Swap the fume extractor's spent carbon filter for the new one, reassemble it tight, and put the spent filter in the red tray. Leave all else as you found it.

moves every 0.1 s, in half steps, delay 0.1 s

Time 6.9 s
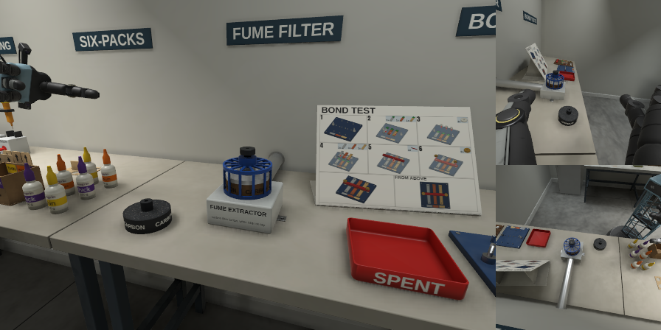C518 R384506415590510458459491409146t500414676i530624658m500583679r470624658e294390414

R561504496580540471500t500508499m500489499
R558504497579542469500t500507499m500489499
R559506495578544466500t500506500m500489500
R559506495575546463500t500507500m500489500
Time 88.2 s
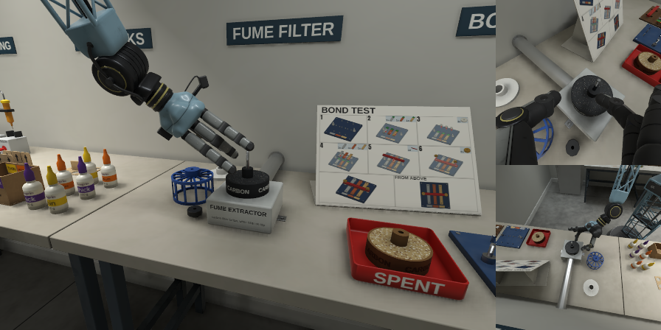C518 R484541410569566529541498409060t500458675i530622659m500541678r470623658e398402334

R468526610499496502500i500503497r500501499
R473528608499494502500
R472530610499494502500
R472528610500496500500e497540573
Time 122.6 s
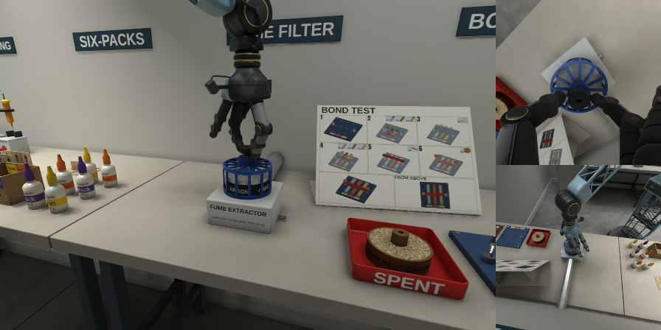C518 R500538403500600500438500579043t500466675i530625657m500532678r470624657e405424355

R500500500500408500500
R500500500500410500500
R499498497500410500500
R498500499500410500500
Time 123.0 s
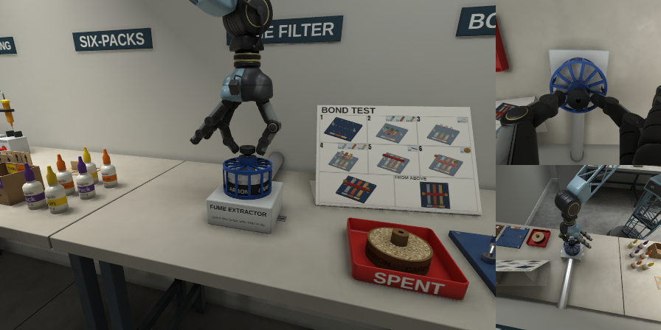C518 R500538403500600500403500523043t500466675i530625657m500532678r470624657e407425351

R500500500500432500500
R500500500500468500500
hold
R500500500
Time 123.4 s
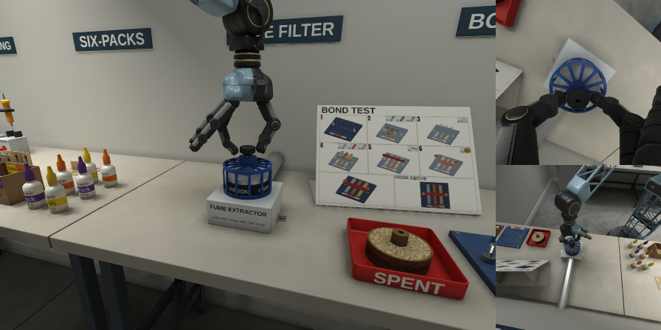C518 R500538403500600500403500476043t500466675i530625657m500532678r470624657e408426347

hold
Rt500503500m500497500
R500498500500504500500t500504500m500496500
hold
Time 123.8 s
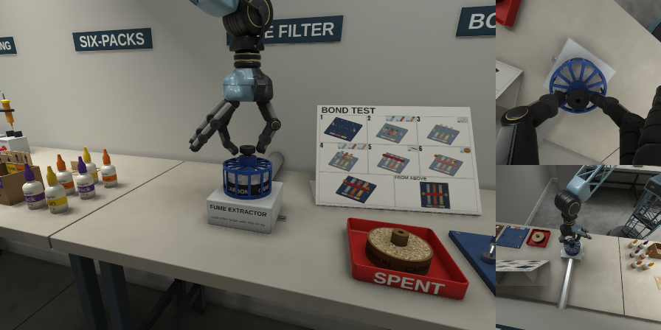C518 R500538403500600500403500476043t500466675i530625657m500532678r470624657e408426347

Rt500504500m500496500
Rt500504500m500496500
Rt500504500m500496500
R498500499500524500500t500505499i500499501m500493498r500499502
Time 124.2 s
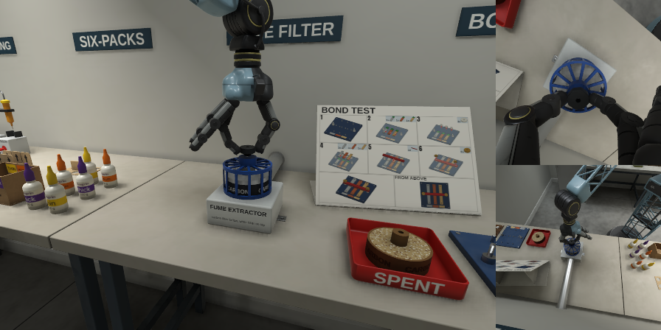C518 R500538403500600500402500478034t500470676i530625657m500527678r470624657e408426348

R498500499500560500500t500513496i500496504m500479493r500495505
R498500499500584500500t500521492i500492507m500468486r500493506
R500500500500590500500i500491507m500470487r500493506
R500500500500592500500i500492507m500471488r500492506
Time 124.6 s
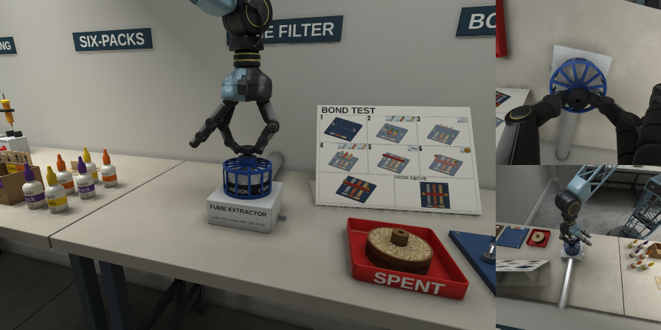C518 R500538403500600500402500522030t500472675i530620661m500525677r470620661e407425350

R500498500500592500500t500519494i500492506m500473490r500492506
R500498500500592500500t500518494i500492505r500492506
R501500498500590500500i500492505m500474490r500492505
R500500500500590500500t500517494i500493504m500474490r500492505
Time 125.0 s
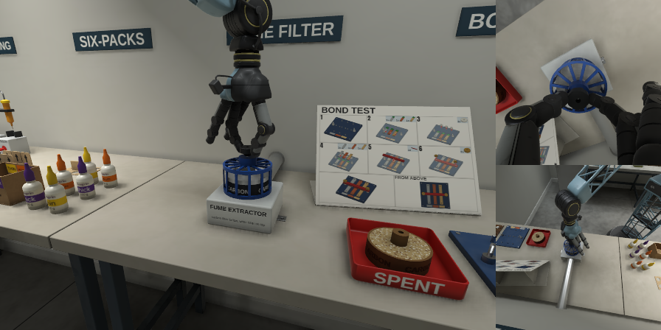C518 R500538403500600500437500578030t500472675i530609669m500525677r470611668e405424355

R500500500500592500500t500516495i500492504m500475491r500493504
R500500500500592500500i500493504m500476491r500493504
R501500498500594500500i500493504r500494503
R501500498500594500500t500515495i500494503m500477491r500495502
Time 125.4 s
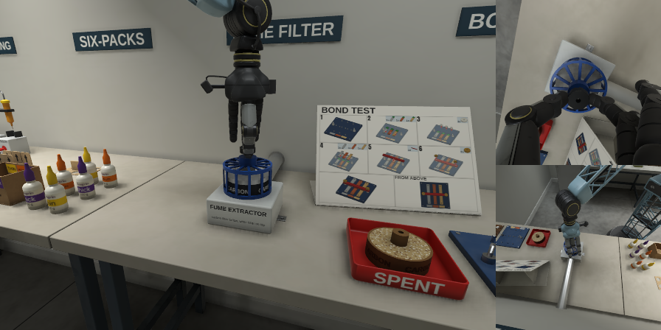C518 R500538403500600500499500600030t500472675i530601674m500525677r470602673e403423360

R501500498500594500500i500496502r500496502
R501500498500596500500m500477492r500496502
R500500500500594500500i500498501r500496502
R500500500500592500500
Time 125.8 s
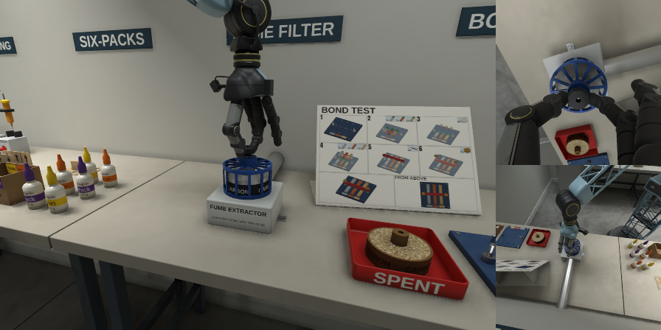C518 R500538403500600500564500577030t500472675i530596676m500525677r470597676e401423365

R501500498499592502500
R499500497499592502500
R499500497500590500500e489506530
R499500497500590500500
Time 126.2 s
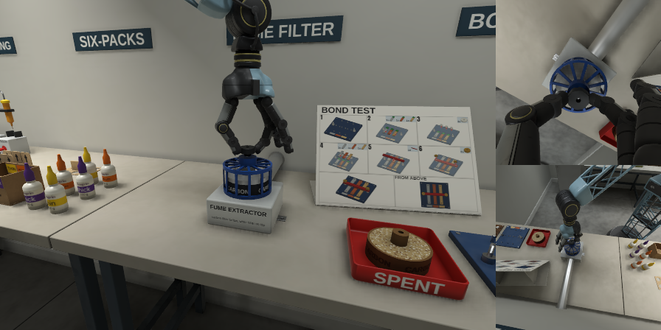C518 R500538403500600500598501521030t500472675i530595676m500525678r470595676e399424370

R498500499500592500500
R499500497500592500500
R499500497500592500500
R498502499500592500500
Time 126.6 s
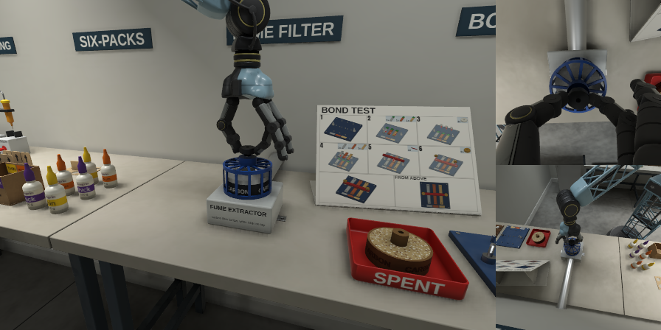C518 R500538403500600500590500456030t500472675i530595676m500525678r470595676e396425375

R498502499500590500500t500514496m500478492
R499502497499590502500
R498502499501592503500
R498502499502592501500
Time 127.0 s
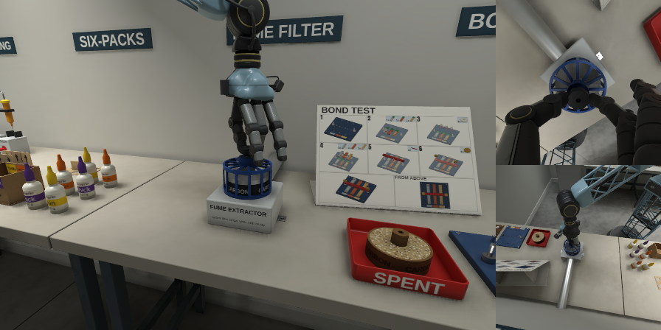C518 R500538403500600499544500410030t500472675i530595676m500525677r470595676e395427380

R498502499500592500500
R498502499500590500500
R498502499500590500500m500479493e491516526
R498502499500592500500
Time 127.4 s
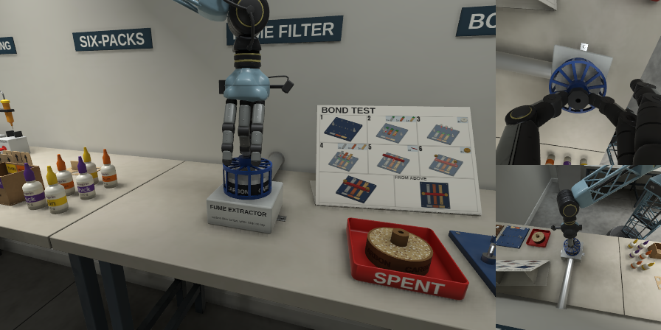C518 R500538402500600500478500402030t500472676i530595676m500525677r470595676e393429384

R497502501500592500500t500514496m500480493
R498502499500592500500e492520525
R498504499499592502500e483540540
R498504499499594502500e479560554
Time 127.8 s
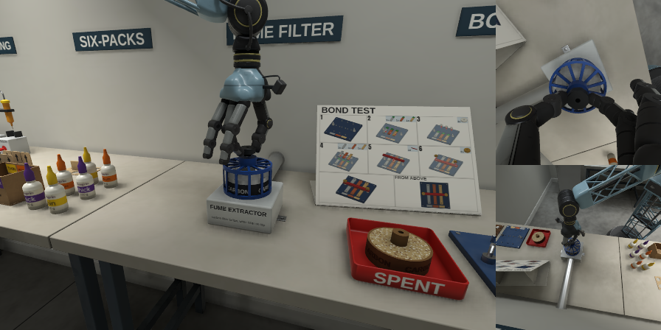C518 R500538402500600500422500437030t500471676i530595676m500525677r470595676e391432389

R499504502500576500500t500513496m500482494e481556549
R499504502500540500500
R500504500500512500500
hold
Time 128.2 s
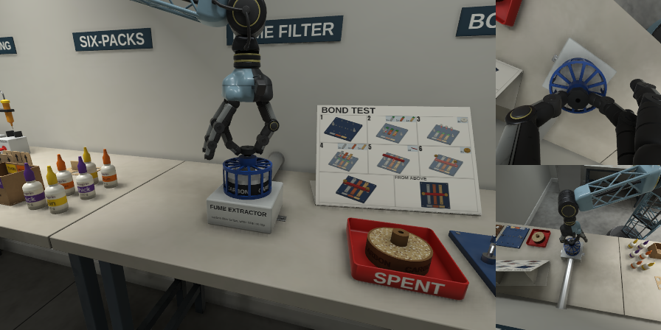C518 R500538402500600500403500477030t500472676i530595676m500525678r470595676e388442397

hold
R498504499500496500500t500507498m500490497
R498504499500494500500t500501500m500499500
Rt500499500m500501500
R500504500500490500500
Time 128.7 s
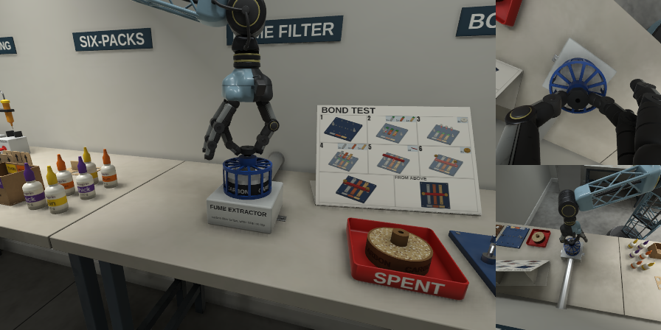C518 R500538402500600500403500475031t500471676i530595676m500525678r470595676e387442397

R500504500500460500500t500499500m500501500e511476479
R500500500500426500500m500501500e519450456
R500496500500410500500t500496500m500505500e519448451
R500494500500408500500t500494500i500514492m500506500r500515492
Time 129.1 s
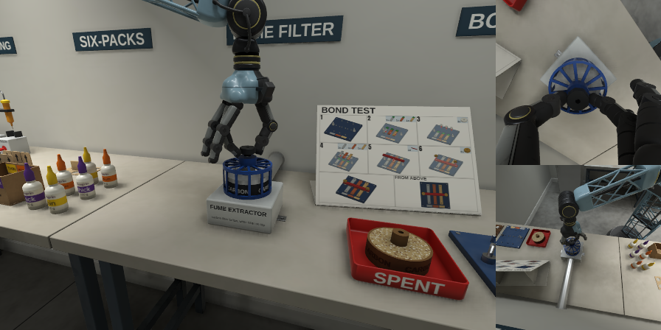C518 R500539402500600500413500450035t500469676i530595676m500527678r470595676e389437393

R499498502500410500500t500494500i500517491r500520488
R500498500500410500500t500497500i500517490r500521487
R501498498500410500500t500500499i500515489r500516489
R500500500500410500500t500501500i500508494r500512491
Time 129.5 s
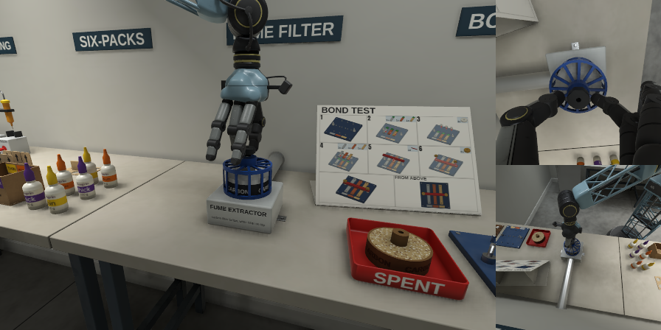C518 R500538402500600500463500407046t500464676i530612668m500533678r470612667e392431387

R500500500500410500500i500508494r500507494
R498498499500410500500t500501500
R500498500500408500500i500505496r500502498
R500500500500408500500i500506495r500504496
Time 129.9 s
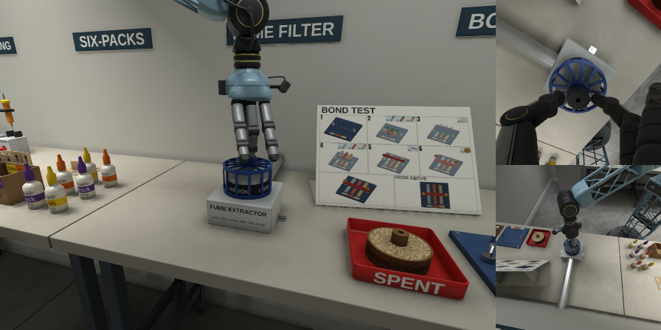C518 R500538402500600500528500404045t500465676i530619662m500533678r470622660e393428383

R501500498500410500500
R498498499500410500500e509492484
R500498500500410500500
R500500500500408500500i500502498r500503497
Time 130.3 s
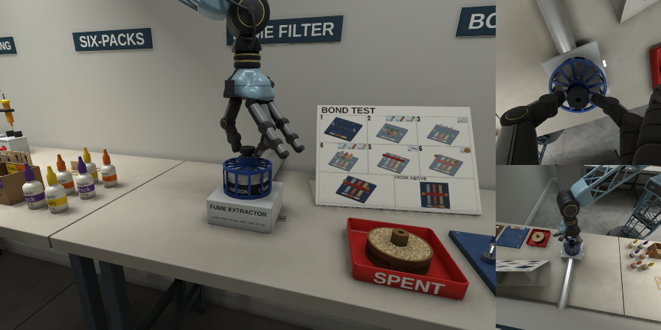C518 R500538402500600499581500442045t500465676i530623659m500533678r470622660e395426378

R501500498500408500500
R499500497500410500500
R497500501500410500500i500503497
R500500500500410500500i500503497r500503497
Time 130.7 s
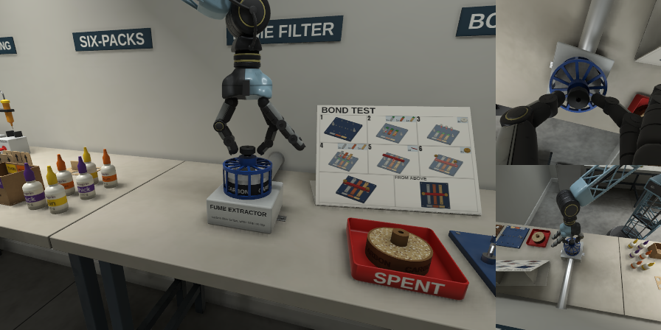C518 R500538402500600500600500505045t500465676i530622659m500533678r470621660e397425374

R501498498500408500500
R501498498500408500500
R500498500500410500500r500503497
R500500500500410500500
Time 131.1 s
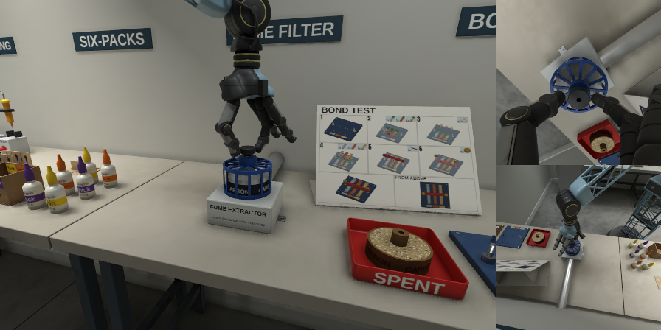C518 R500538402500600500575500566045t500465676i530622659m500533678r470620661e399423368

R500500500500408500500r500503497
R500500500500408500500r500503497e508500482
R500500500500406500500r500503497
R500500500500406500500r500503497
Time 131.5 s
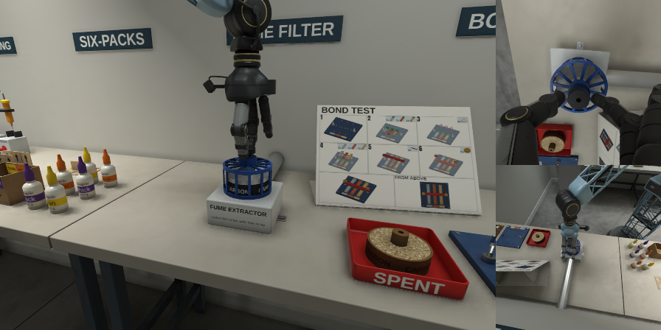C518 R500538403500600500518500598045t500465676i530622659m500533678r470618663e401423363

R501500498500406500500r500503497
R499500497500406500500
R498500499500406500500r500505496
R500500500500408500500r500506495
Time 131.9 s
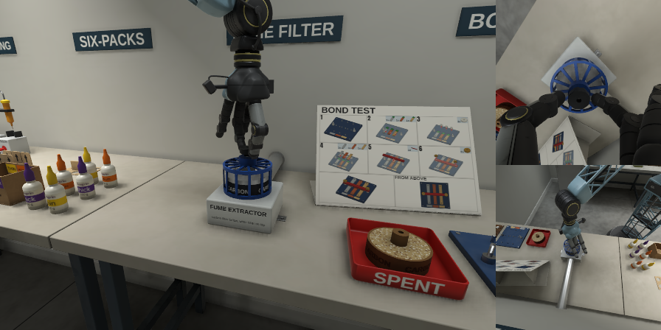C518 R500538403500600500451500587045t500465676i530622659m500533678r470616665e403423358

R500500500500410500500
R500500500500410500500r500505496
R500498500500410500500r500505496
R500498500501410498500
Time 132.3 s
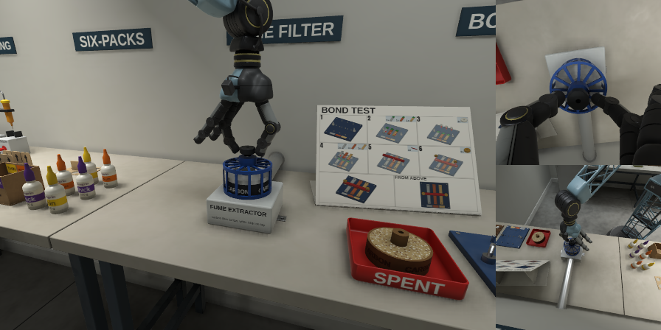C518 R500538403499600500407500538045t500465676i530622659m500533678r470619662e406424353

R500500500501410498500r500503497
R500500500500434500500
Rr500503497
Rr500504496
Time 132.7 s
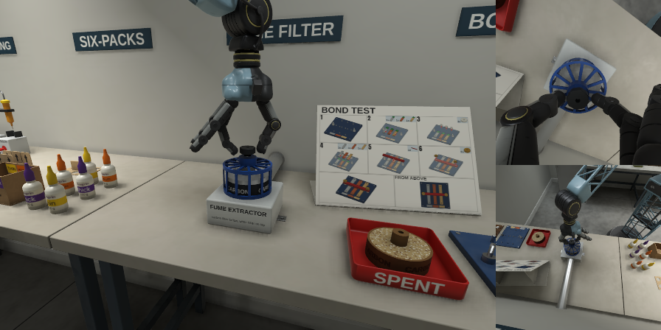C518 R500538403500600500402500478045t500465676i530622659m500533678r470622660e407425348

R498500499500500500500
hold
Rr500505496
Ri500502498r500503497
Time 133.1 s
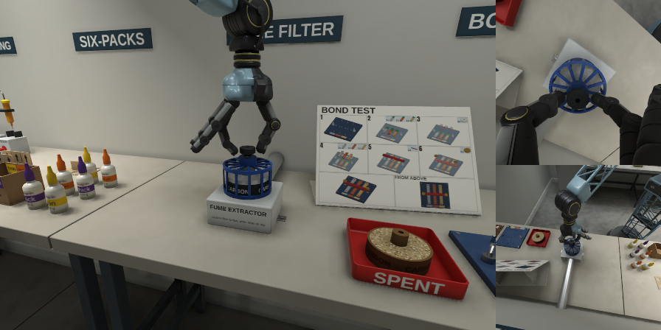C518 R500538403500600500403500476045t500465676i530622659m500533678r470622660e408426348

R500500500500502500500t500504500m500496500
R500500500500504500500t500505500
R500500500500504500500i500503497m500496500
Rt500505500m500496500
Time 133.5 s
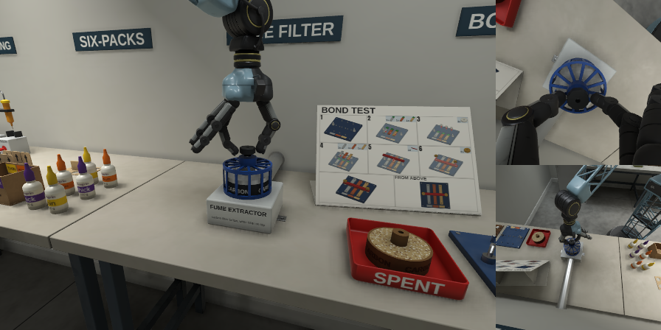C518 R500538403500600500403500477040t500467676i530621660m500531678r470624657e408426348

Rt500505500m500496500
R500500500500502500500t500499500m500496500
R498500499500528500500t500503499m500495499r500499501
R498500499500562500500t500511496i500500499m500484494r500494505
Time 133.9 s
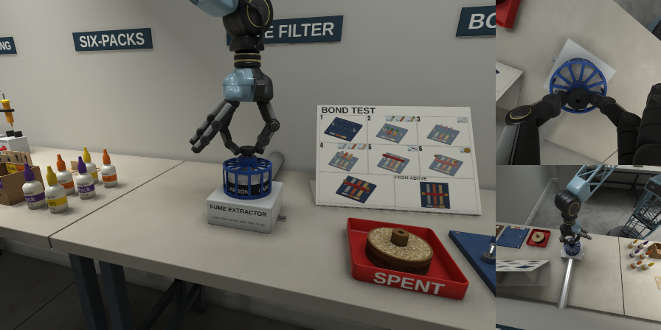C518 R500538403500600500402500478034t500470676i530621661m500527678r470624657e408426349

R500500500500584500500t500520493i500496503m500474489r500493506
R500498500500592500500t500520493i500493505m500473489r500492506
R500498500500592500500t500520493i500494504m500473489r500492506
R500498500500592500500i500497502r500492506
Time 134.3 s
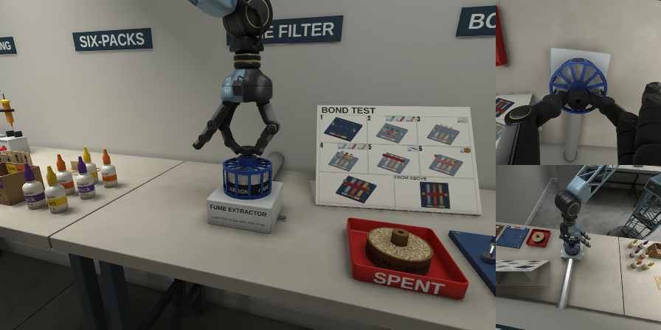C518 R500538403500600500405500532030t500472675i530613666m500525677r470618662e406424352

R500498500500590500500i500499500r500492505
R500498500500590500500t500519494m500473490r500492505
R500498500500592500500t500518494m500474490r500492505e486496531
R500498500500592500500i500504497r500492505
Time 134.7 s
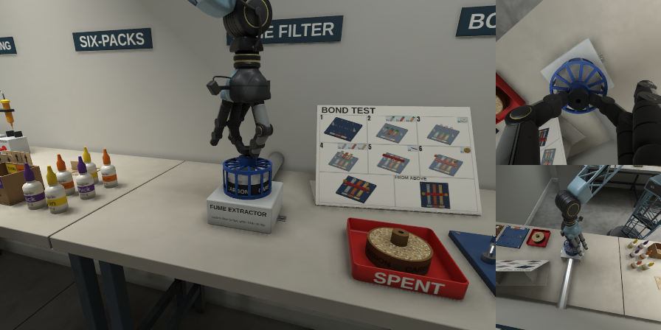C518 R500538403500600500445500583030t500472675i530604673m500525677r470608669e404424357

R500498500500592500500t500517494i500505497m500474490r500492505
R500498500500594500500m500475491r500492504
R501498498500594500500t500516495r500494503
R501498498500592500500m500476491
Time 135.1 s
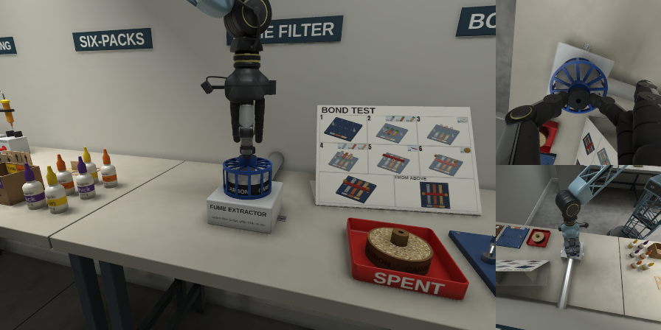C518 R500538403500600500510500600030t500472675i530605672m500525677r470600674e401423363

R501498498500592500500r500497501
R501500498500592500500t500515495
R501500498500592500500
R501498498500592500500m500477491
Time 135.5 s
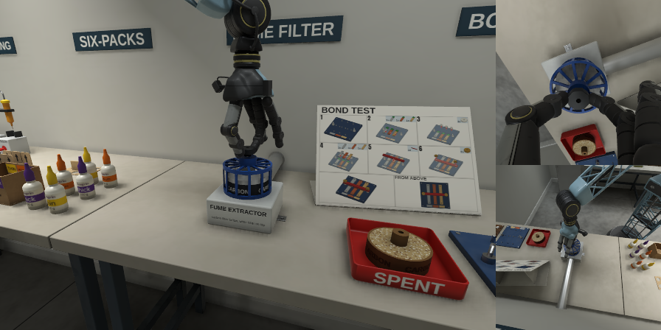C518 R500538403500600500570500572030t500472675i530608670m500526677r470595676e399423368

R501500498499590502500
R501500498499590502500m500477492
R499500497500592500500
R499500497500592500500e485506529
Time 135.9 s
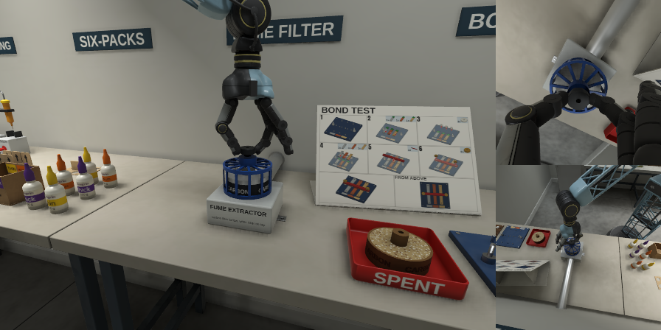C518 R500538403499600500599501513030t500472675i530608670m500525677r470594676e398425373

R499500497500592500500
R499500497500590500500
R499500497500590500500
R499500497499592502500
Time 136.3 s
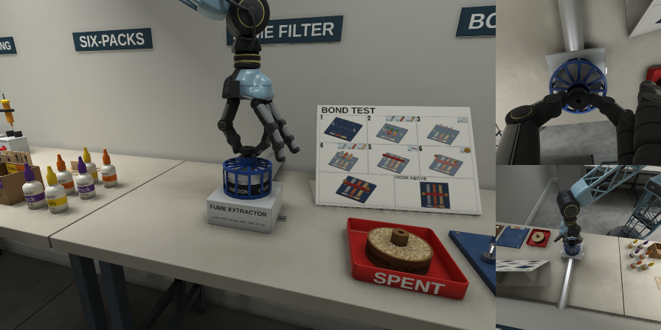C518 R500538403500600500586500449030t500472675i530608670m500526677r470594676e395426378

R499500497499592502500
R497500497500592500500
R496500498500592500500
R496500498500590500500t500514495m500479492
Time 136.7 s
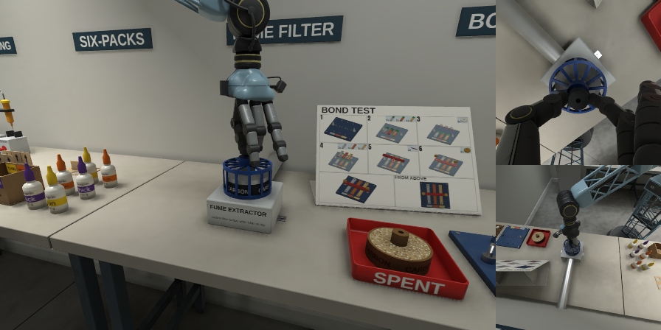C518 R500538403500600500536500407030t500472675i530608670m500525677r470594676e394428382

R498500499502590501500
R496500498502592501500e492516525
R498500499500592500500
R497502501499590502500
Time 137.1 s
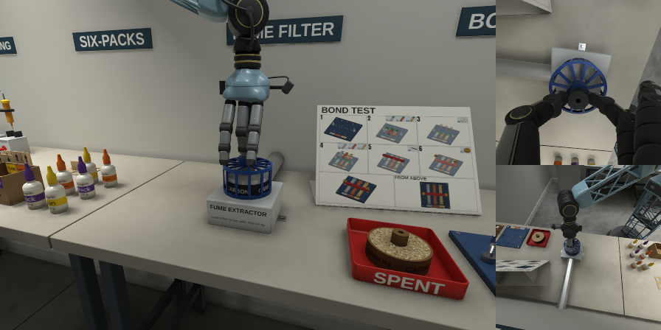C518 R500538402500600500470500405030t500472675i530608670m500525677r470594676e392431386

R497502501500588500500t500516495m500477492e491524526
R498502499500590500500e481542544
R496502500500592500500e480562557
R497502501500580500500e481560549
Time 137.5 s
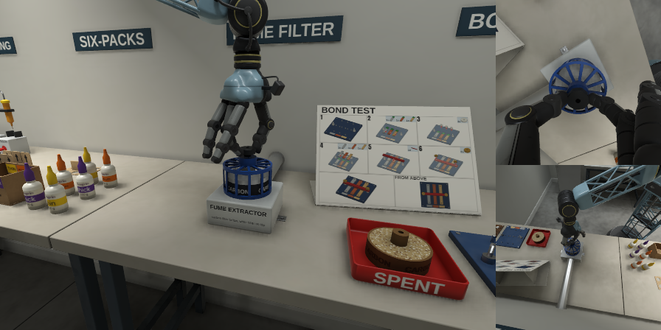C518 R500538402500600500418500443030t500472675i530608670m500525677r470594676e389437393

R497502501500544500500
hold
hold
R499502502500496500500t500513496m500481494
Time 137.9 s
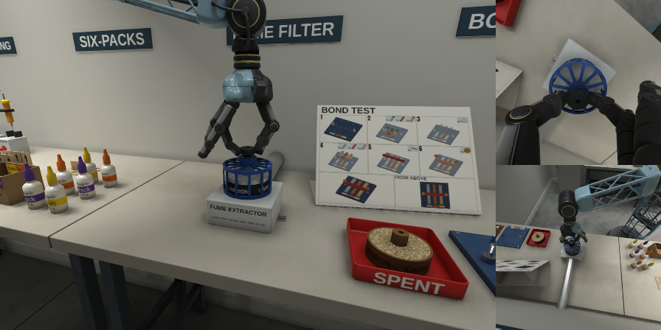C518 R500538402500600500403500477030t500472675i530608670m500525677r470594676e387444399

Rt500506499m500492498
R497502501500496500500t500499500m500499500
R497502501500490500500m500501500
R500502500500460500500t500499500e508474482
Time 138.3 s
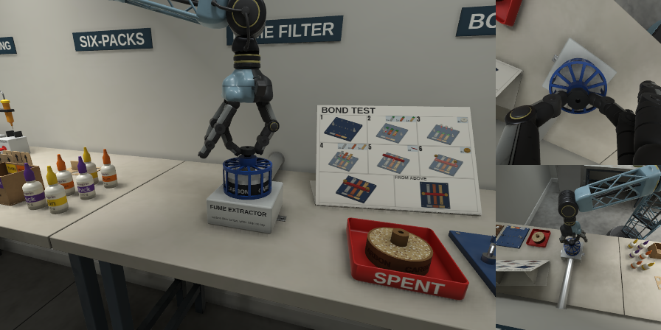C518 R500538402500600500403500475032t500471676i530608670m500525678r470594676e387444399

R500502500500426500500m500501500e518446458
R501498498500408500500t500498500m500502500e525436443
R500494500500406500500t500496500m500504500
R499496502500408500500t500496499m500504499e514470467
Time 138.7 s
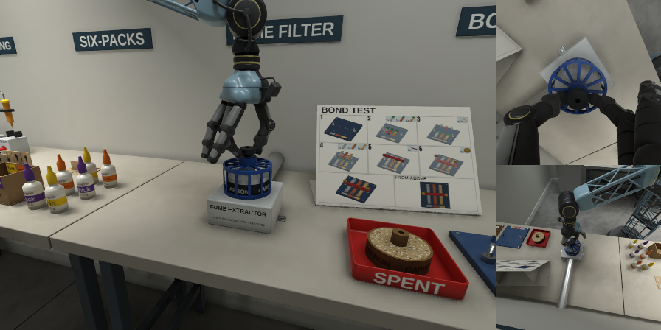C518 R500539402500600499423500436035t500469676i530608670m500527678r470594676e390436392

R499498502500408500500
R501498498500408500500t500499500i500508494m500502500r500514493
R499500497500410500500i500507495m500502501r500517491
R500500500500410500500i500513490r500517490
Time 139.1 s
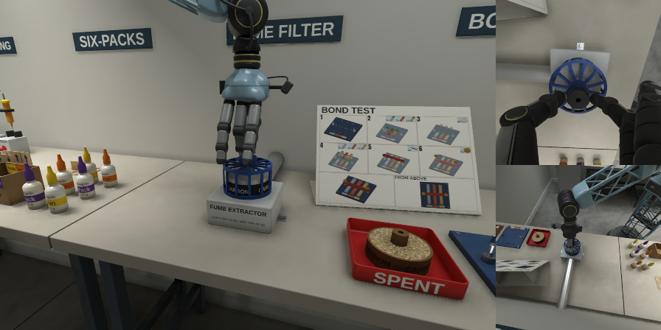C518 R500538402500600499481499402043t500465675i530609670m500531677r470597675e392431386

R500498500500410500500i500510492r500516489
R500498500500408500500i500509492r500514490
R500500500500408500500i500506495r500511492
R500500500500410500500r500506495e507492483
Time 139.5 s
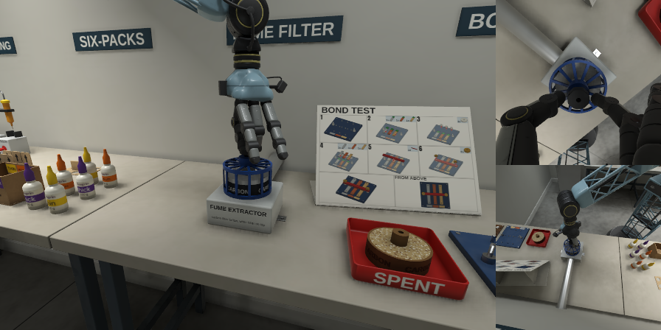C518 R500538402500600499545499411044t500465676i530620661m500532678r470618662e394428381

R501498498500410500500
R498498499500410500500i500501499
R498498499500408500500r500502498
R500500500500408500500
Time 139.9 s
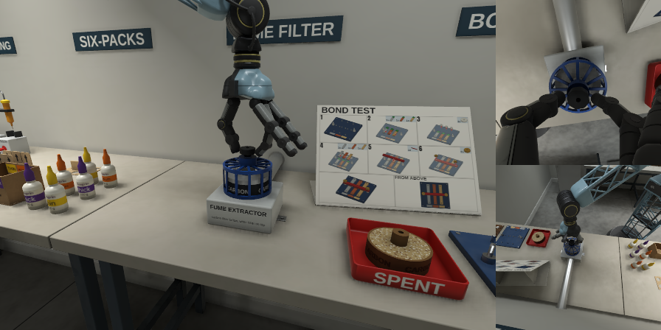C518 R500538403500600500591500458044t500465676i530624657m500532678r470623659e396426377

R501500498500410500500
R500500500500410500500r500503497
R501498498500410500500
R500498500500410500500
